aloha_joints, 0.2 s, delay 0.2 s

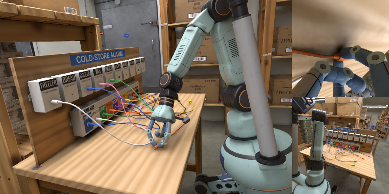R joints -31 -4 141 67 22 -113, 262 282 11, 10 57 -82, 14 81 58, 18, tips 0 28 103, 11 2 143, -11 2 143. Torso joints 81. Base. Camera 43 893 371, 37 -89 -26, -93 -36 -8
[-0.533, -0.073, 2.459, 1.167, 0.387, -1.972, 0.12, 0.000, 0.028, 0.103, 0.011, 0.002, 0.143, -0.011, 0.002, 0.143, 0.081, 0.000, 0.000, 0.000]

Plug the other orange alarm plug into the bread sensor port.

[-0.532, -0.090, 2.448, 1.104, 0.399, -1.904, 0.02, 0.000, 0.029, 0.102, -0.007, -0.001, 0.133, 0.007, -0.002, 0.132, 0.081, 0.000, 0.000, 0.000]
